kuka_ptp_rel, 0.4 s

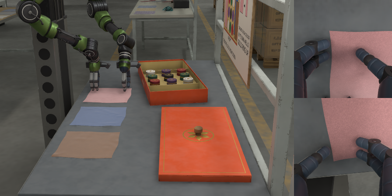R joints -31 -38 99 47 -49 91, 145 -113 819, 1 -1 -100, 3 -100 1, 43, tips 0 -30 145, 12 29 146, -12 29 146. L joints -50 -1 73 34 -45 122, 304 -109 820, 0 1 -100, 3 -100 -1, 43, tips 0 30 146, 12 -30 147, -12 -29 147. Torso joints 820. Base. Camera 672 -2089 1480, -12 93 -34, 99 12 -2

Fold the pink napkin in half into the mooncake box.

R: PTP_REL {A1 0.48, A2 0.54, A3 -1.28, A4 0.48, A5 0.20, A6 -1.09}
R: GRIP(42.8)
L: PTP_REL {A1 0.02, A2 0.28, A3 -0.76, A4 0.29, A5 0.38, A6 -0.41}
L: GRIP(41.9)
